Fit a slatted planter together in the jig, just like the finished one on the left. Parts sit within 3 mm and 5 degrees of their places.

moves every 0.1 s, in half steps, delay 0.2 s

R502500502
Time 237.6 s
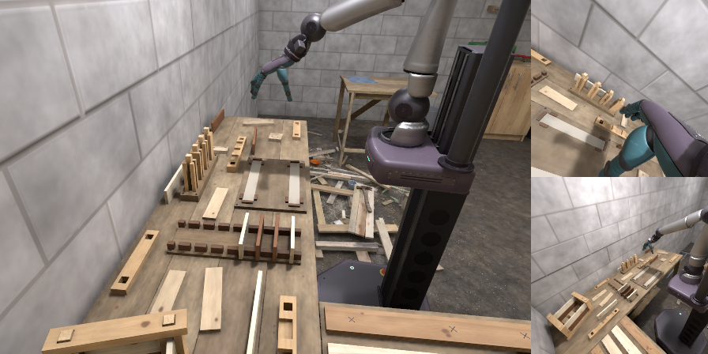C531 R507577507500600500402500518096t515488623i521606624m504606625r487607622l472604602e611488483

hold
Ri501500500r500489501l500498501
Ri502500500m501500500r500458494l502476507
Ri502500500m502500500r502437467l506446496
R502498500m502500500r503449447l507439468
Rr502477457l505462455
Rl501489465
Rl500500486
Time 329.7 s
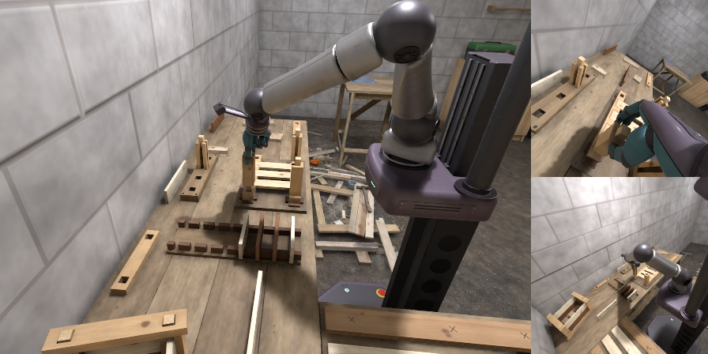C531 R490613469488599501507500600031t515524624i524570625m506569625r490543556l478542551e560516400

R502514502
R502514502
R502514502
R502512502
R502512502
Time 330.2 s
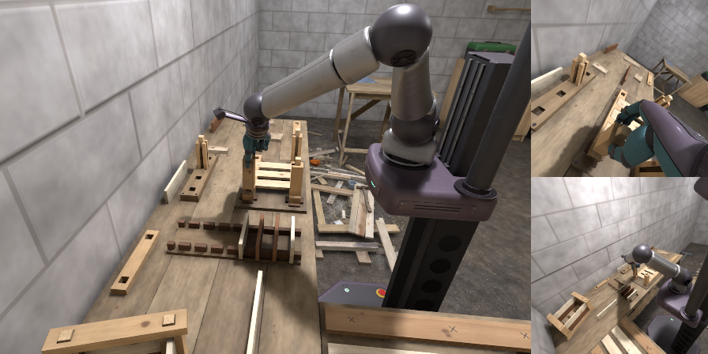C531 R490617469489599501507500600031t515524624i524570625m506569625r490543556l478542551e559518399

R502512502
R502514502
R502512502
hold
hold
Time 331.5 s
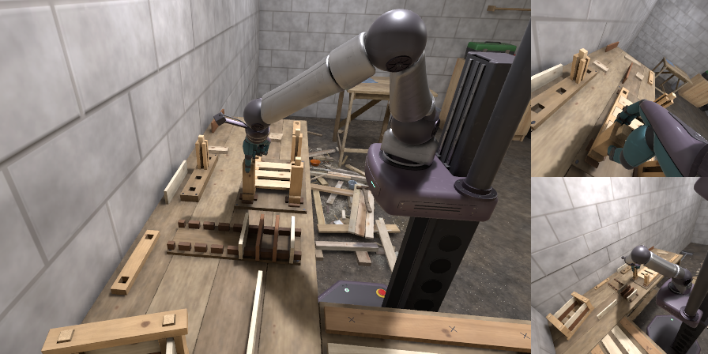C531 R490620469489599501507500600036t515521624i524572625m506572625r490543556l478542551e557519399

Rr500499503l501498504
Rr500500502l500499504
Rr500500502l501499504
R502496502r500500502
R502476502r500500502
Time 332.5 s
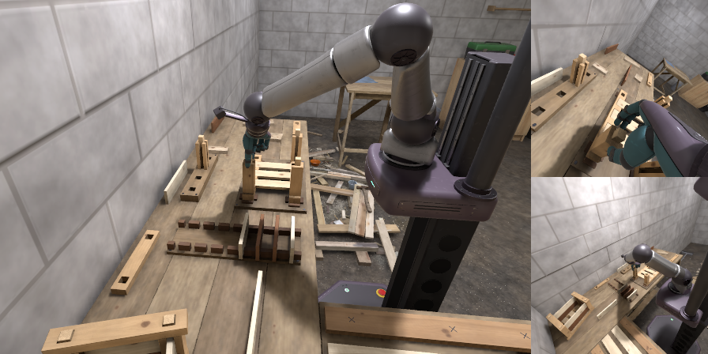C531 R490614469489599501506500600033t515523624i524570625m506571626r490540565l479539559e560516400

R504492649505440495500i500495500m500495500
R505514657505434495500t500502500i500496500m500496500l500500501
R506522649505436495500t500506499i499497499m500498499r500500499l501500500e467460644
R506524634506442497500t500499500i500499500m500499500r500501500e473468647
R504522621504448497500t500504499i500497499m500497499r500501499l500500499e484474648
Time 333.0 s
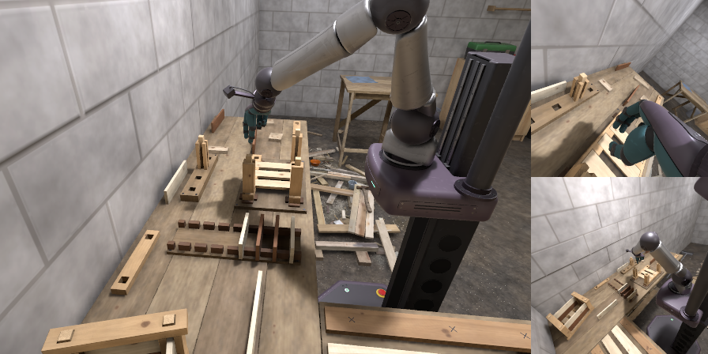C531 R490606490491600500476498597022t515528624i524565625m506566625r490540566l478540560e560505417

R505520608504454499500t500498501i500501501m500500501r499500500l500499500e496480648
R503516598504458499500i500501500e508484648
R504516592504462499500e520488649
R504514588502464500500e531494651
R504514586502464500500e539502652
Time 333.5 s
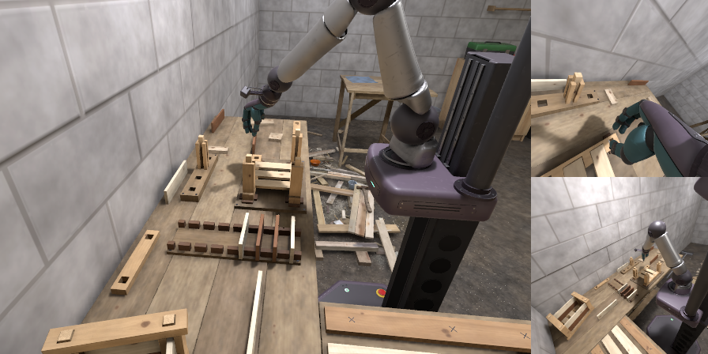C531 R491610514494600500443497582019t515530624i523564625m506564625r490540566l479539559e557500446

R504512586502464500500
R504512586502462498500
R503514594502460498500e557532652
R505518608502454498500e562548657
R503520623502448498500e564566663
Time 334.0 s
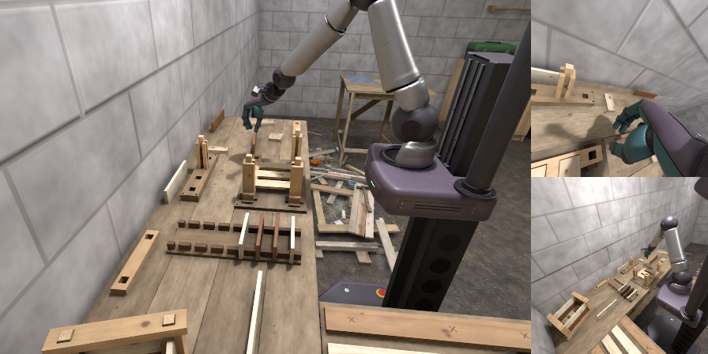C531 R491613529495600500427497568020t515529625i524564625m506564626r490540566l479539559e564500475

R505524639502442498500e567588669
R504526649500436498500e560610663
R507534653500436500500
R507542644500438500500
R508554618500450500500
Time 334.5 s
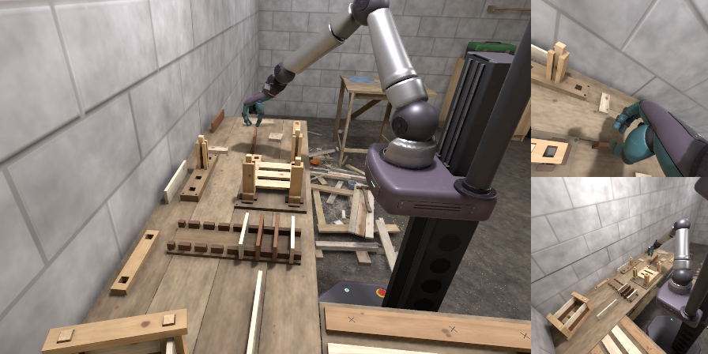C531 R491618554499600500407499536020t515529625i524564625m506564626r490540566l479539559e575513506

R508560590502462500500
R505560552502476500500
R504550528
R501532510
hold
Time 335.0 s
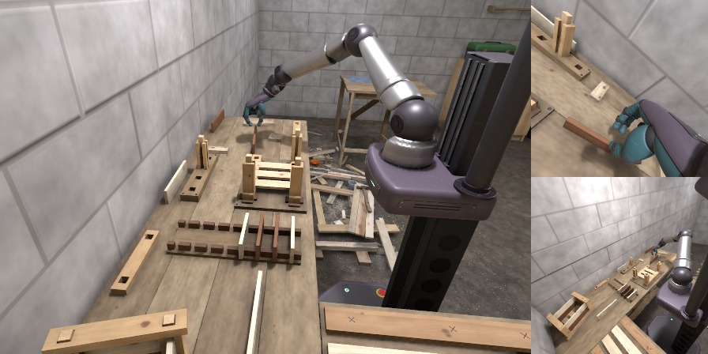C531 R491627575500600499400500505020t515529625i524564625m506564626r490540566l479539559e577537525

hold
hold
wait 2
R501498496
R503496494
hold
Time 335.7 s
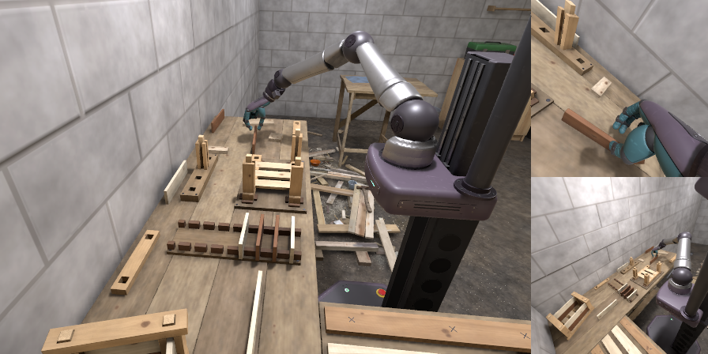C531 R491632578500600500400500501020t515529625i524564625m506564626r490540566l479539559e577541527

hold
R501498496
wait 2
R501520496
R501540496
R501552496500502500500
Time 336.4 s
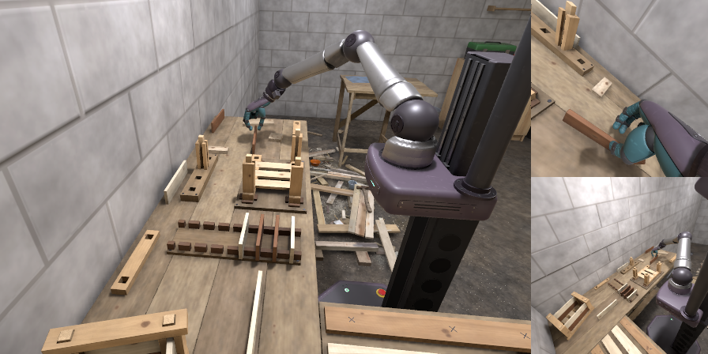C531 R492632577500600500400500501020t515529625i524564625m506564626r490540566l479539559e577541527

R500548498t500506500i500496501m500494500
R502532498
R502518498t500506500i500495500m500494500
R502508498t500506499i500493499m500494499
Rt500506499i500493499m500494499
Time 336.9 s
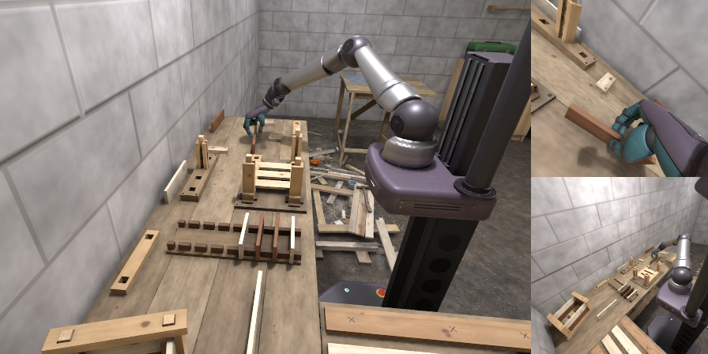C531 R491640577500600499400500502012t515533625i524562626m506560626r490540566l479539559e576545529

Rt500501500i500494500m500499500
Rt500505498i499499499m500498498
Rt501511497i499498499m499496498r500501498l500501498
Rt501515495i499496497m499494497r500500497l501500497
Rt501513496i499495498l501500497
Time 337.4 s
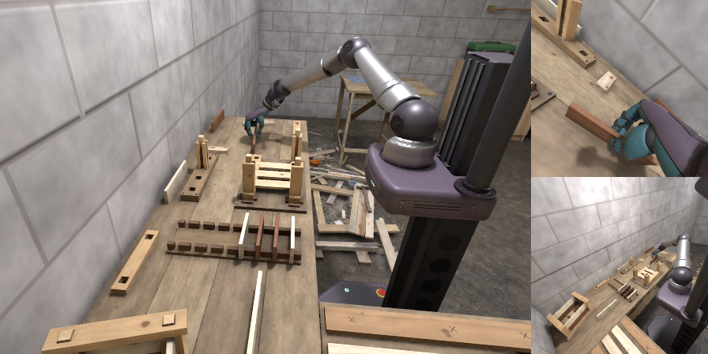C531 R491641577500600500400500502007t515534625i524556626m507557626r490540566l479539559e576546529

Rr500500497l501501497
R503494495r500500497l501501497
R506478487
R514458472r500501497l500500498
R527436444
